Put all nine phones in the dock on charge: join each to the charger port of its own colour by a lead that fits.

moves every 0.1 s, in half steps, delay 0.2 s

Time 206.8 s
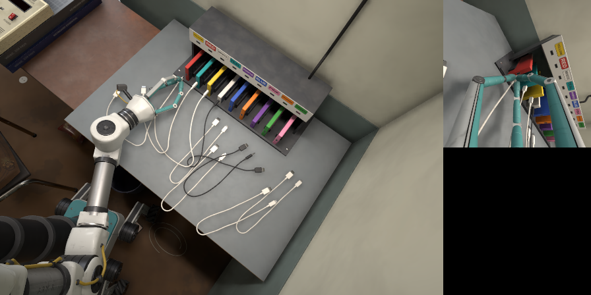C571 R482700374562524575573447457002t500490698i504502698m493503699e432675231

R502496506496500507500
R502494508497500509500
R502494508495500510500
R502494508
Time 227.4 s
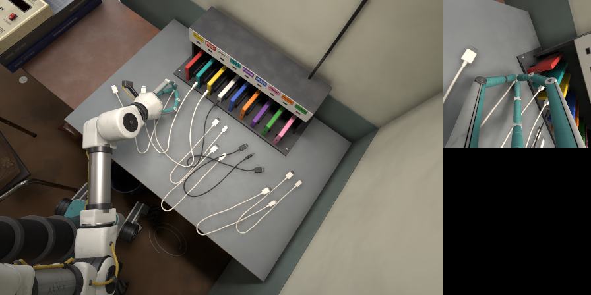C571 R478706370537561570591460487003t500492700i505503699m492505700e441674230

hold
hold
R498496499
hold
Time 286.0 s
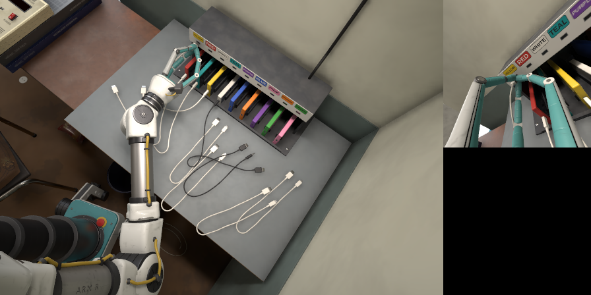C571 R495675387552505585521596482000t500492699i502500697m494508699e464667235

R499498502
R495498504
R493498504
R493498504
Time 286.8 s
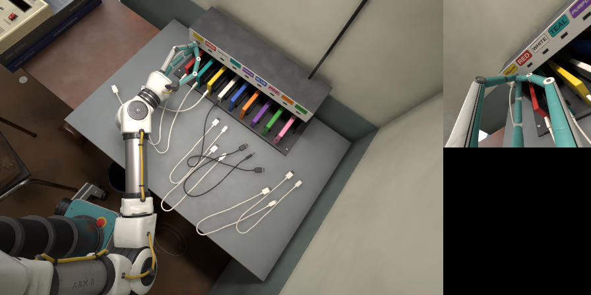C571 R494675388554505584520596481000t500492699i502500697m494508699e462668236

Rt500510497i491496497m512489495
Rt500511496i490495496m513488494
Ri489495495m514488493
Rt500512496
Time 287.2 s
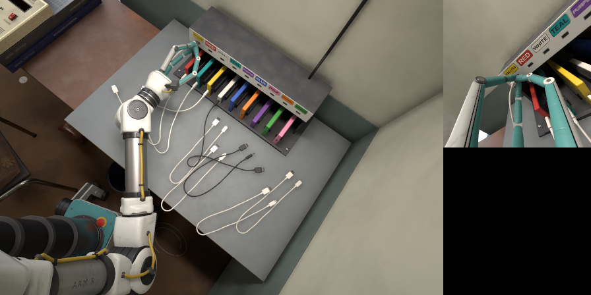C571 R494675389554505584520596481000t500493699i502500697m494507699e462668237

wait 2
R498498499
R499498496
R498498494
R500498494t500509497i491496497m511489495
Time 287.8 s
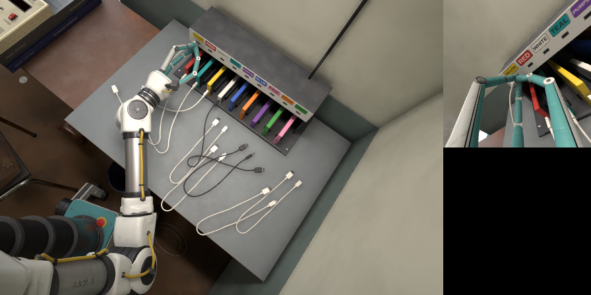C571 R494675389554505584520596481000t500493699i502500697m494508699e462668236

R501500496t500507498i493498498m509490496
hold
R500498500t500508497i493497497
hold
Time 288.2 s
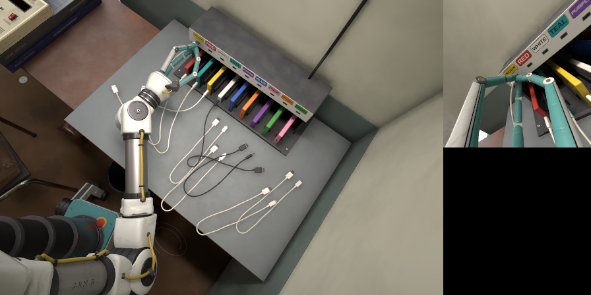C571 R495676388554505584520596481000t500493699i502500697m494508700e463668236

R499496502
hold
R497498503
R497498503t500510497i492496497m511489495
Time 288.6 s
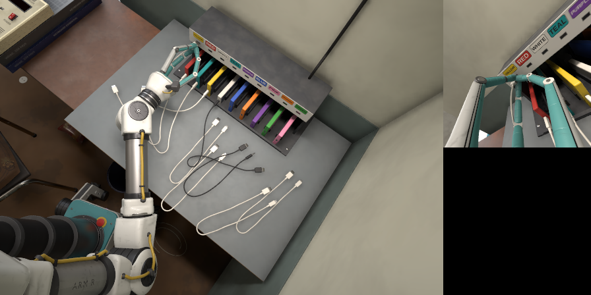C571 R495676388554505584520596481000t500493699i502500697m494508700e463668236

R497498503500498500500t500511496i490496496m513488493
R499498502t500512496i488495495m515488493
R501498504500496500500
R503498503500496500500
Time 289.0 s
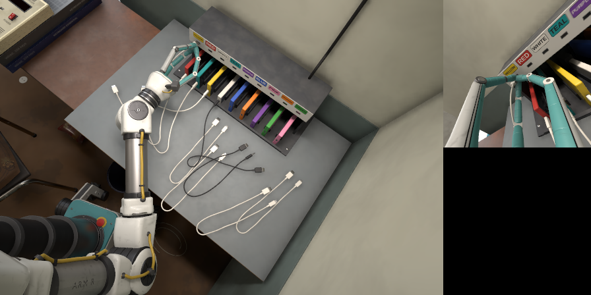C571 R494676388554505584520596481000t500493699i502500697m494508699e463668236

R503496503500496500500
hold
hold
R499498502
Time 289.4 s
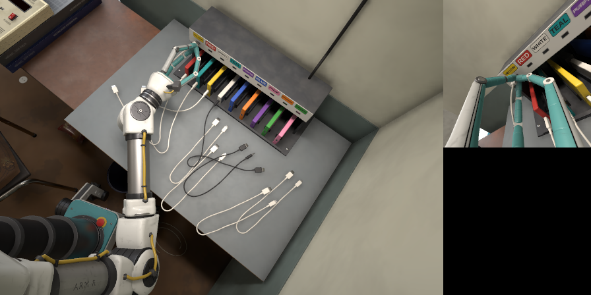C571 R495676389552505585520596482000t500493699i502500697m494508699e465667236

hold
hold
R498496499
R495496497499502498500
R494496495496504493500
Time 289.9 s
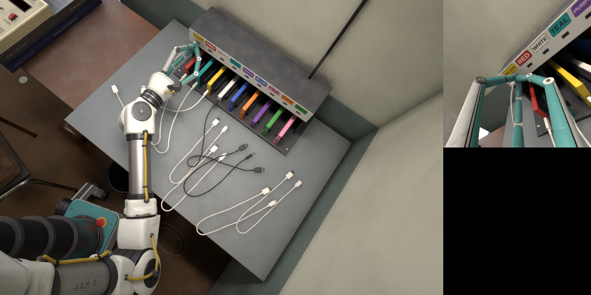C571 R495676389552505585520596482000t500493699i502500697m494508699e465667236

R494494493493504490500t500510496i491496496m512489494
R496494495490504486500t500508497i493497497m509490495
R499494498490502488500
R500496500493502492500
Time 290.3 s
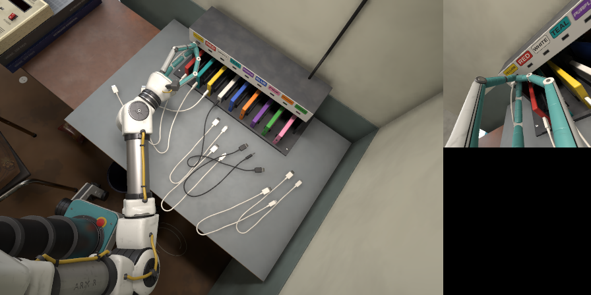C571 R494675388553506584523595479000t500493699i502500697m494508699e464667236

R498496501496500495500
R496498501
R496496501
R494496502
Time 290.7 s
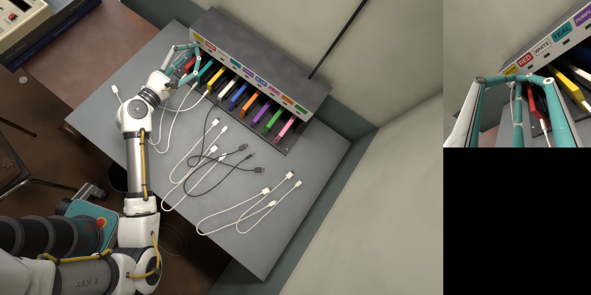C571 R495675388554506584528593475000t500493699i502500697m494508700e466666236

R495496504
hold
R499496502500498500500
R501498504500496500500t500509497i491496497m511489495
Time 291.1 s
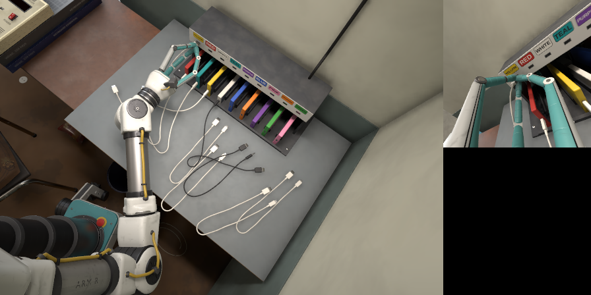C571 R494675388554506584528593475000t500493699i502500697m494508699e465667237

R503496503500494500500t500510496i490495496m513488494
Rt500512496i488495495m514487493
hold
hold
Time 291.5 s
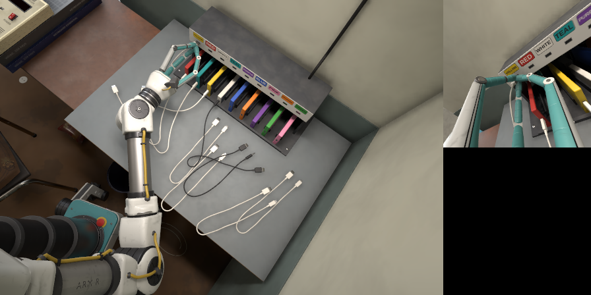C571 R495675388552507585528593475000t500493699i502500697m494508699e467666236

Rt500511496i488494495
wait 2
R498496501
R497496497502496501500
R500496492504488505500
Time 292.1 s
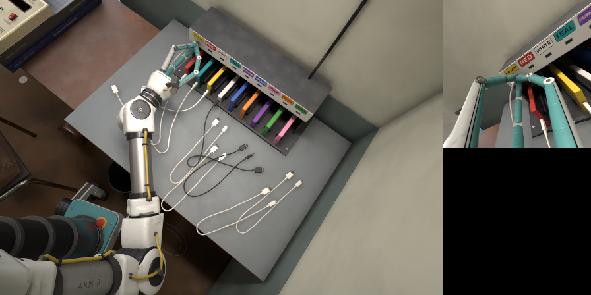C571 R495675388552507585528593476000t500493699i502500697m494508699e468666236

R502494487504480507500
R508490485504474507500t500508497i493497497m510490495
R511488486504472507500m509490495
R510490493504478505500
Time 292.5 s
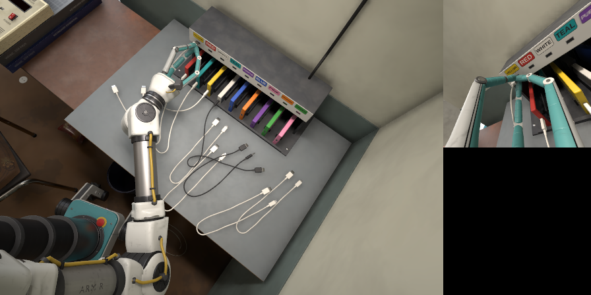C571 R495675387544506589527594480000t500493699i502500697m494508699e473662232

R506492500
R504496505
R502496506
hold
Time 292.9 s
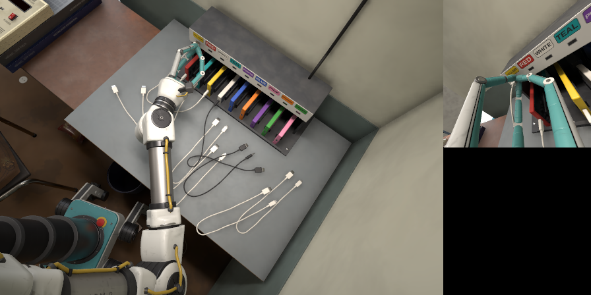C571 R496674387536506593527595484000t500493699i502500697m494508699e480658230

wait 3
Rm510489495
Rt500510496i491496496m512488494
Rt500511496i489495495m514488493
Rt500512496m514487493
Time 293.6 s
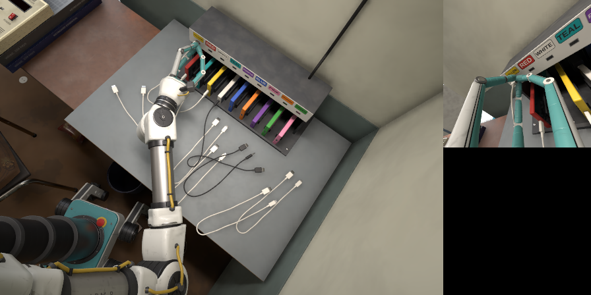C571 R496674388535506593527595484000t500493699i502500697m494508699e480658230

Rt500510496i490496496m513488494
Rt500511496i489495496m514487493
hold
R496496499
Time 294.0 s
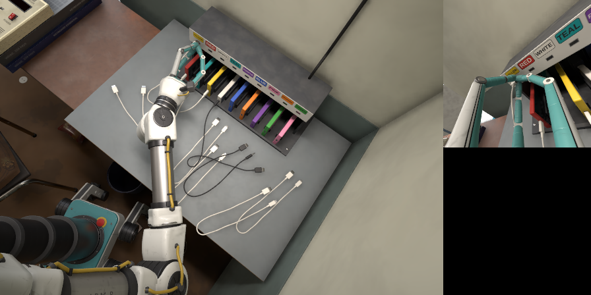C571 R496674388535506593527595484000t500493698i502500697m494508699e480658230

R494498495i489495495
R491500497500506500500t500510496i492496496m512488494
R487504498500514500500t500508497i494497497m509490495
R485506500500522500500t500509497i493496497m508492496
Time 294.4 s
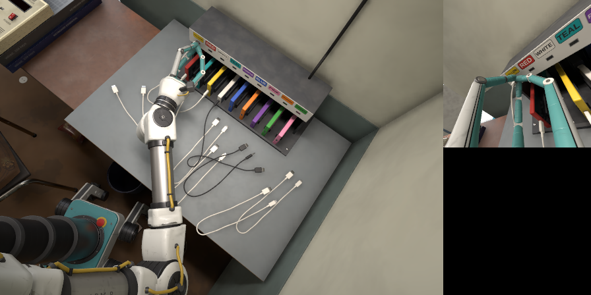C571 R496674387536506593527595484000t500494698i501500697m498505698e479658230

R485506500499524498500t500500501i502502503m497497502
Rt500503501i501501503m500496502
Rt500504500m502495500
R498498499502504499500t500502499i499499499m503497498
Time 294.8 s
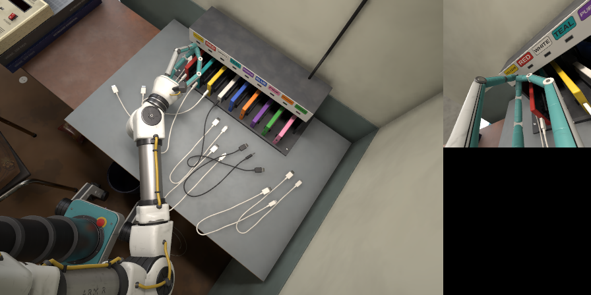C571 R495675387545506589525595481000t500491700i503501699m494506700e473663232

Rt500506497i493496497m508495496
hold
Rt500506498
hold
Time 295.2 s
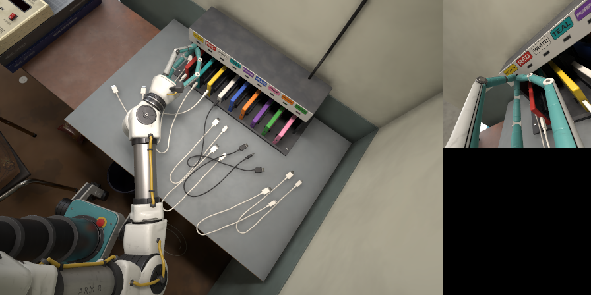C571 R495675387548505588525595481000t500493699i503502700m494503700e469665233

R496494495504498499500i494496498
R488488487516490499500t500501499i499499498m503499498
R480482475526480497500t500494500i506503500m496503500
R471478465531472493500t500491500i510505500m492505500
R467476460529466485500m493504500
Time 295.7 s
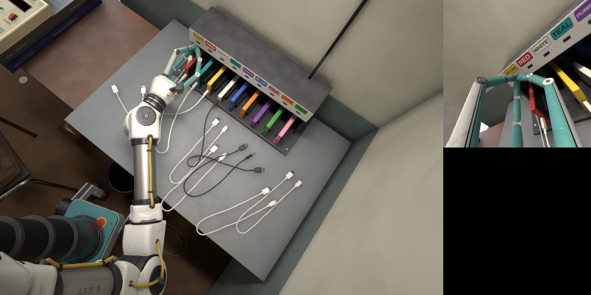C571 R494674387545501589526596486000t500493699i504502699m494503700e466666229

R466478462520466477500t500497500i505503500
R468486463508466471500e358536477
R471492465496470466500e408520479
R474492468491472461500e472502475
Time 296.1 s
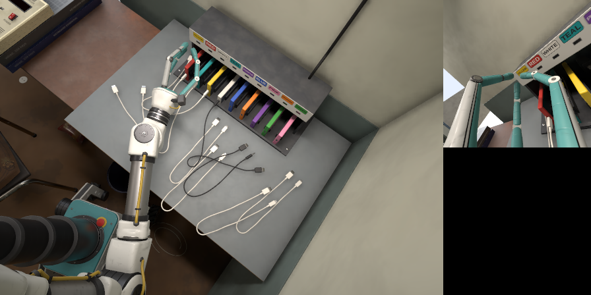C571 R488669382528484595534594506018t500485699i513507699m487508699e449671222

R476490474486476460500e523488470
R480488481484478461500e540484472
R481488485482480459500e531488478
R480488487480482460500e511494488
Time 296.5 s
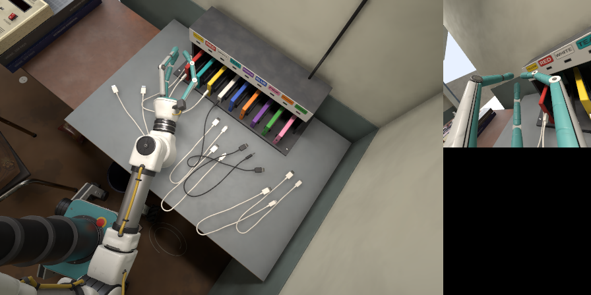C571 R483668377510486598552585507018t500485699i514508699m487508699e447670218

R480490487477484459500
R480492489476486459500
R483496491474488460500
R483496492474490460500
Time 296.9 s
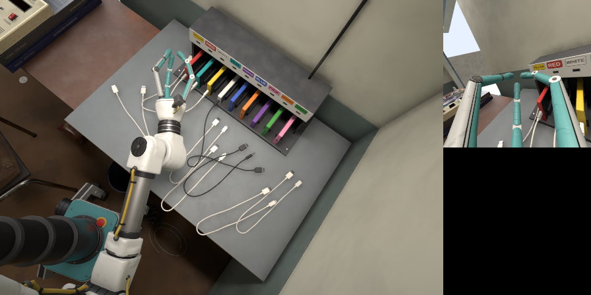C571 R480668375499495600566575504018t500485699i514508699m487508699e448670217

R486498494472490460500
R484500494472492462500
R484500494472492462500
R484502496472494460500
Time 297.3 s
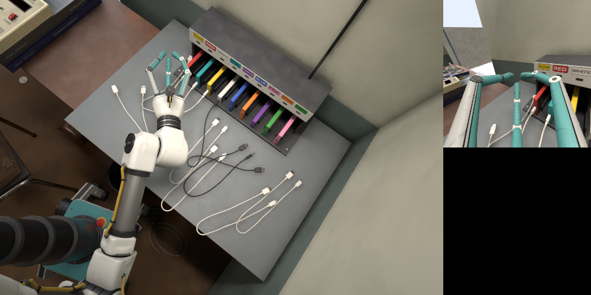C571 R477669374493513599582557499018t500485699i514508699m487508699e445671219

R485502498472496460500
R485504498470496463500
R483506499470498463500
R483506499470498463500
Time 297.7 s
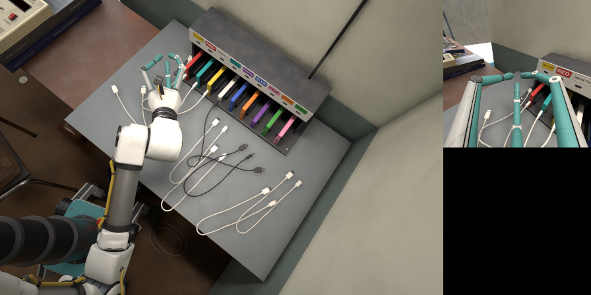C571 R475671374494528596591540495018t500485699i514508699m487508699e445672222

R484508501468500463500
R484508501468500462500
R484512503468502462500
R484516503468504462500
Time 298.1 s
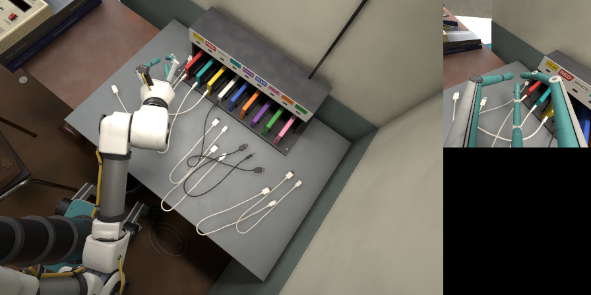C571 R473674373501547589598517490018t500485699i514508699m487508699e445673229

R485520505468508463500e495504554
R483522507469510465500
R483526507467514466500
R484532509468518468500
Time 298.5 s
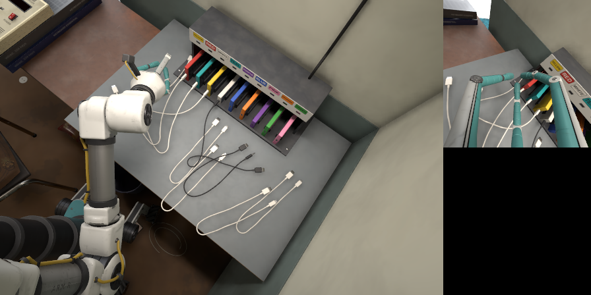C571 R471677373512559580599497487018t500485699i514508699m487508699e444673235

R484536509470524469500
R484540511474528474500
R487544512479536479500
R489546514485542484500
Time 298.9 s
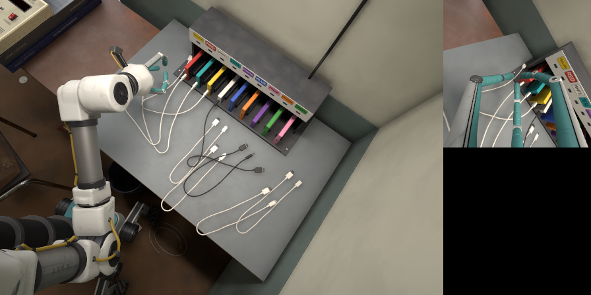C571 R471684374532569565595475479018t500485699i514508699m487508699e438674248

R491546513490544488500e445494554
R493540510496540493500
R493526506499528496500
hold
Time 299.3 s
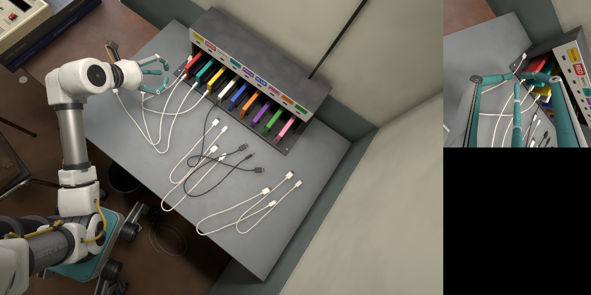C571 R471692375551571549586465462018t500485699i514508699m487508699e429674257

hold
R499500498
hold
hold
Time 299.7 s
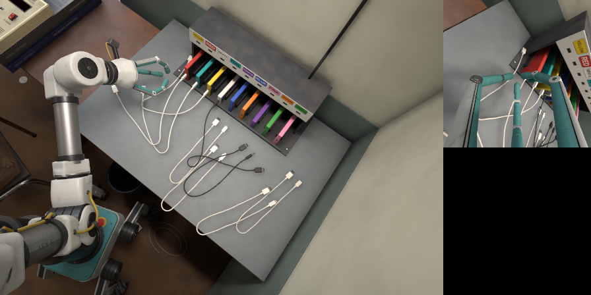C571 R471695376556570544581464454018t500485699i514508699m487508699e426673259

hold
R502502501500506500500
R508508506500512500500
R514518511501522502500
R517528516501528502500
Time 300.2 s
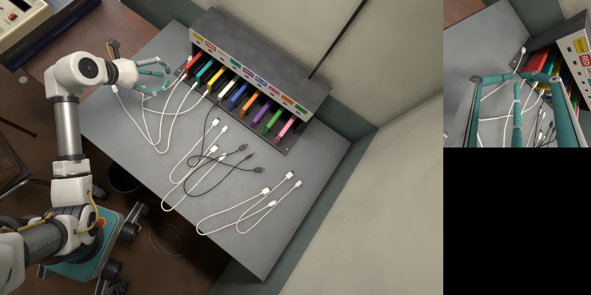C571 R472695376557570543580464452018t500485699i514508699m487508699e426673260

R519534515500528500500
R516540512500524500500
R513542509
R507544504500508500500
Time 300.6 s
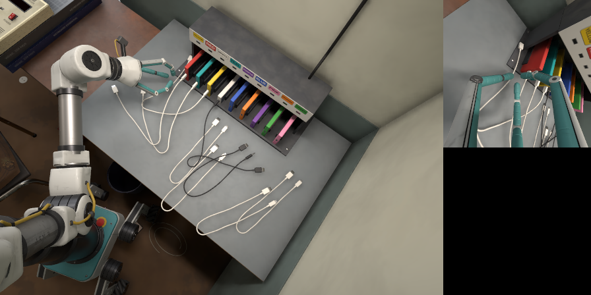C571 R475701378562571534573465441018t500485699i514508699m487508699e423671266

R504538501
R500530500t500502500i498499500m502499500e510502497
R498520499t500505500i496498500m504498500
R495512497i496498500m504498500
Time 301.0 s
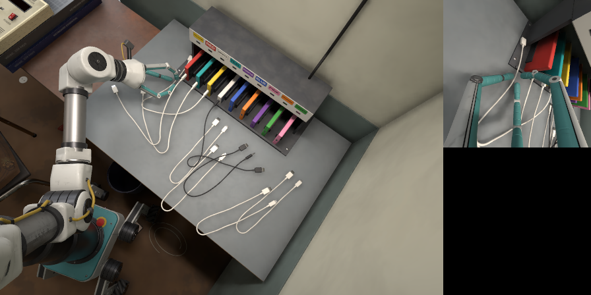C571 R477707378563571532571465439018t500485699i514508699m487508699e423671267

R495506497t500505500i496498500m504498500
Rt500504500i496498500m504497500
Rt500504500i496498500m504497500
Rt500504500i496498500m504497500
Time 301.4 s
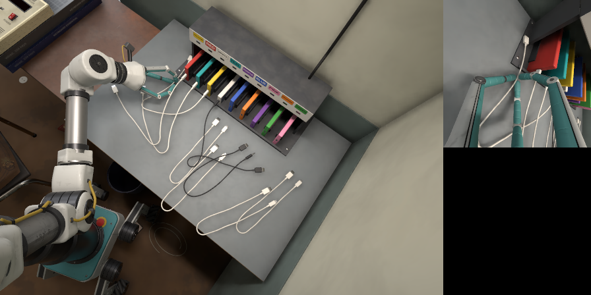C571 R476709378563571532571465438005t500492699i508505699m492505699e424671266

Rt500504500i495497500m504497500
R497500497t500505500i495497500m505496500
R494490493t500502500i494496499m506496499
R486480489t500501499i492495498m502498499
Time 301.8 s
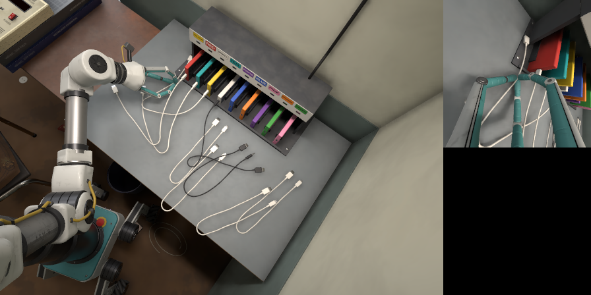C571 R476709378563571532571465438002t500493700i507505701m494505700e424671266

R472472477t500506498i493495497m506496497
R457466467t500510497i489494495m511493495
R444470458t500510497
R438476453i489493495
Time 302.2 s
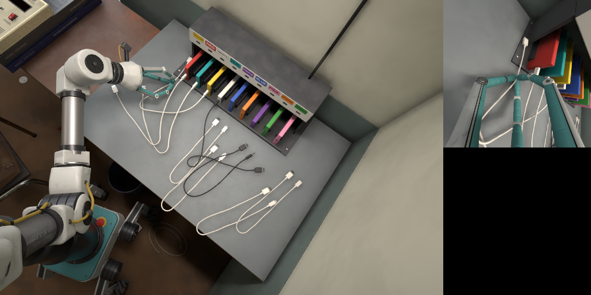C571 R473706375563571532571465439000t500494700i505504701m495504700e422672264

R435484450e469506457
R433490449m510493495e470506455
R433498449t500509496i489492494
R433504449t500510496m511493495
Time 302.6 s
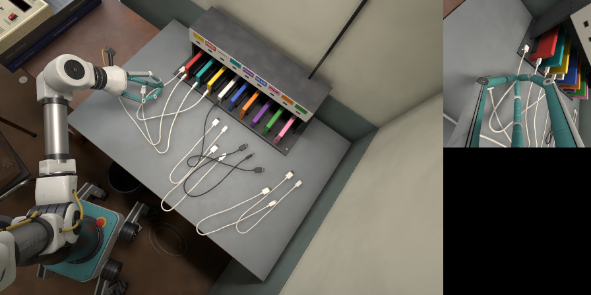C571 R464703369563571532571465439000t500494700i505504701m495504700e417673260

R429510444t500511496i487493494m511492495
R421510438t500511496i483492493m509490494
R432510447e476502455
R441512457e496502466
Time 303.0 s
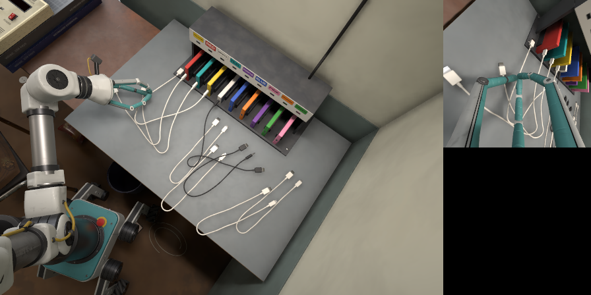C571 R454704361563571532571465438001t500495700i510501702m503506699e411674250

R457510469e512504478
R473504479e519504488
R489504491m503490497e518504497
hold
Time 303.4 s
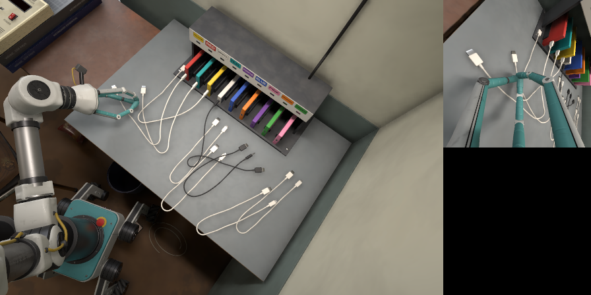C571 R446706356563571532571465439000t500497699i508498701m505505698e411674246

R498500499
hold
hold
Rt500505498i488500496m499493499
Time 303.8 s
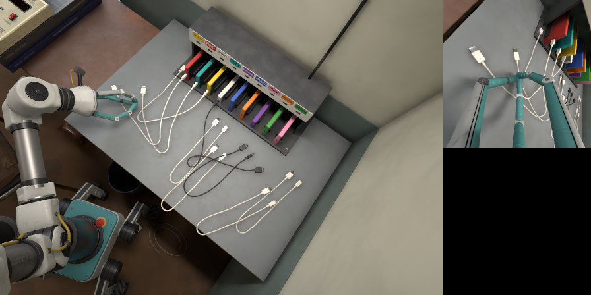C571 R446707355563571532571465439000t500497699i508498701m505505698e412674246

Rt500504499i489500497m497493500
hold
Rt500504498
Rt500504498i490501496m498494499
hold
Rm498493499
R498494501i490500497m499494500
R502480506t500499499i494502498m495496500
R508464514t500492500i501507499m488500501
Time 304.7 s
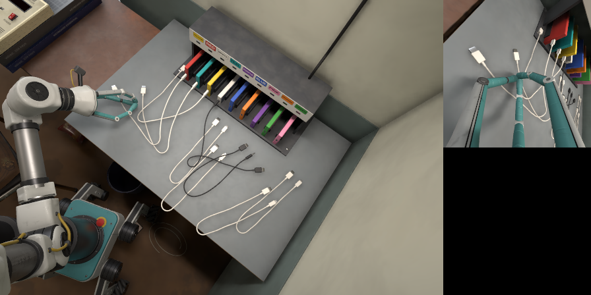C571 R446707355563571532571465439000t500496699i508499700m503506698e412674246

R527454534t500488500i506510499m484503501
R547452553m488504501
R565462566e534492571
R578474573i502501500e544490572
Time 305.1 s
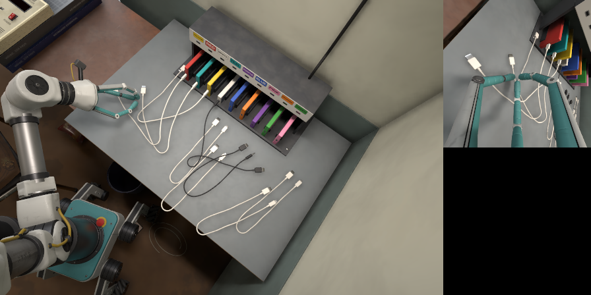C571 R448702359563571532571465439014t500486699i511507699m489507699e412674249

R587488575e550490571
R588498574i500499500m500499500e551488566
R587512570502500499500i499499500e551488560
R584524565t500501500m501499500e551486552
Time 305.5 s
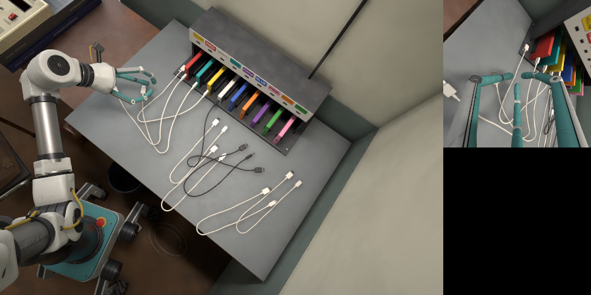C571 R463698371563571531571465439020t500484699i515509699m486508699e420672263

R567536551
R548542536
R525542520
R509536510t500501500i498499500m502500500
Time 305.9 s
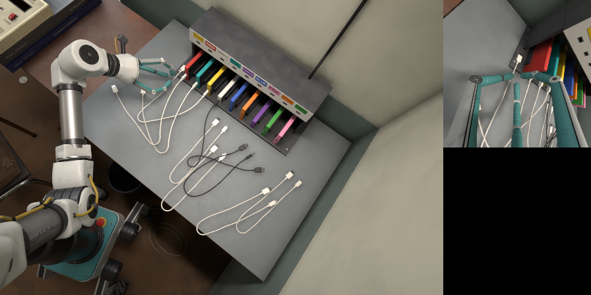C571 R475704380563571532570465438018t500485699i514508699m486507699e427670269

R499526502t500504500i496498500m503498500
R496516499m503498500
Rt500504500i496498500m503498500
Rt500503501i496498501m503498501
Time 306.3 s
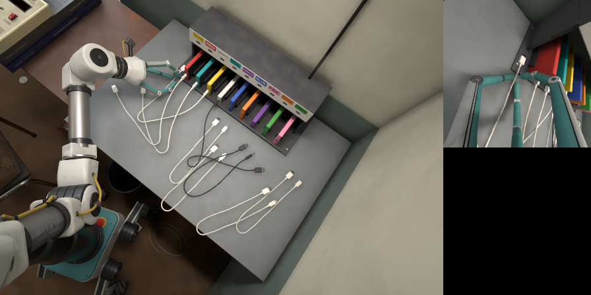C571 R476709382563571532570465438011t500488699i511506699m489506699e427670270

R497502497t500503501m503498501
Rt500503501i496497500m503498501
Rt500505500i494497499m505497500
Rt500505500i495497500m505496500
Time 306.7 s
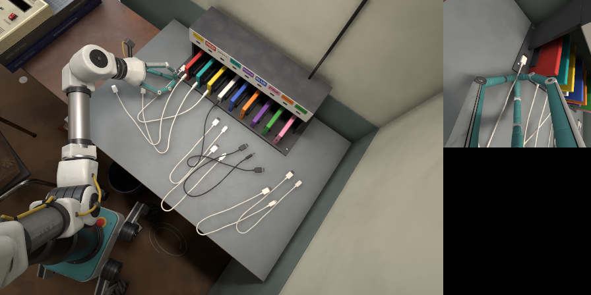C571 R476709382563571532570465438003t500492700i506504700m493505700e427670269

R493502490t500506499i495497499m506496499
R486502479t500507499i494496499m507495499
R475502466t500504499i496497498m504497498
R464500454t500508497i490493496m510493496
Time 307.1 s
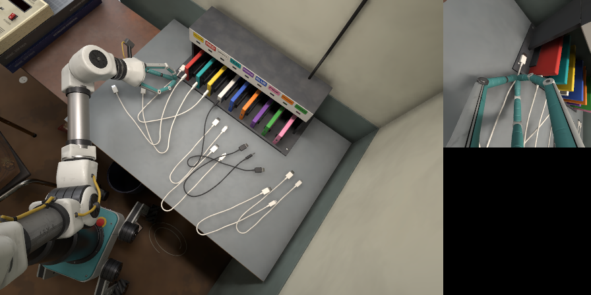C571 R475709381563570532570465438000t500494701i505504701m494505701e427671268

R458500448m510493495e483512455
R455500446t500508497e484512453
R455500445
R454500443
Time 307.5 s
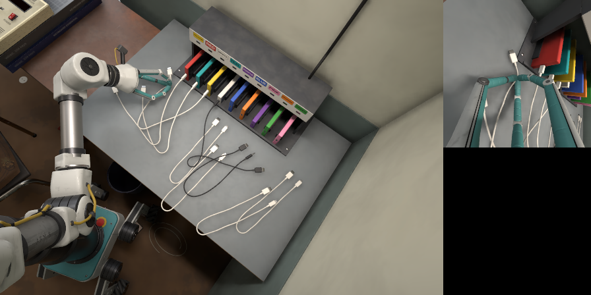C571 R470709374563571532571465438000t500495700i504504701m495504701e424672262

R456500442
R456500444
R461500451
R467500460
